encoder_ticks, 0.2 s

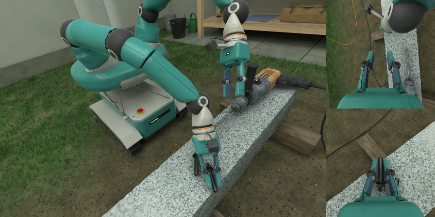R joints -5 88 49 93 -42 105, 736 -166 288, 53 -38 -75, -58 -81 0, 13. L joints -7 56 77 25 25 57, 672 11 479, 37 -52 -77, -86 13 -50, 34. Torso joints 129. Camera 865 -382 762, -65 45 -61, 65 74 -15
1989,3054,2609,3105,1575,3242,13,1968,2687,2925,2328,2336,2692,34,129

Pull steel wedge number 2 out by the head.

1989,3011,2659,3117,1592,3241,0,1968,2687,2925,2329,2335,2692,34,129
